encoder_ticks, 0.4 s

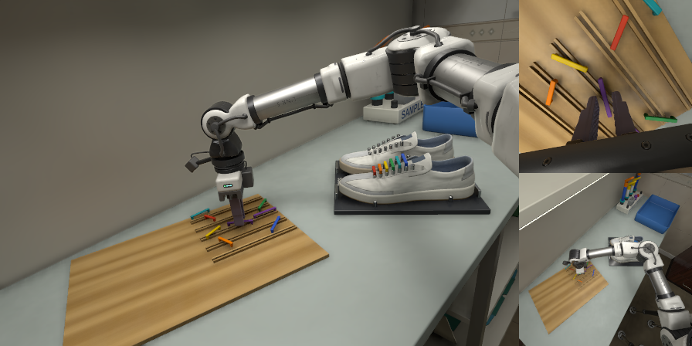R joints 50 96 -102 90 -83 78 -7, 792 -60 831, -1 0 -100, 71 -70 -1, 19. Torso joints 613. Base. Camera 261 297 1212, 71 -58 -40, -67 -72 -14
2621,3141,890,3075,1099,2939,1968,19,613,0,0,2048

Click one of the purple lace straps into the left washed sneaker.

2620,3140,889,3073,1098,2938,1966,0,613,0,0,2048
